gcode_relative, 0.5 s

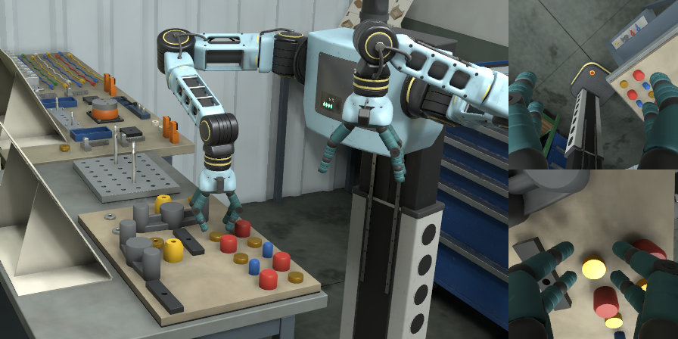R 379 -133 53, 0 0 -100, -86 52 0, 39, tips 19 -27 131, 19 28 131, -19 28 131, -19 -27 131. L 433 317 334, 0 0 -100, 57 -82 0, 112, tips 19 66 131, 19 -66 131, -19 -66 131, -19 66 131. Base. Camera 1522 1199 831, -64 -68 -35, -74 67 5

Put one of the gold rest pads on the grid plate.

T1 G91 G1 X0.3 Y0.2 Z-7.5 A0.0 B0.0 C0.0 S39.0
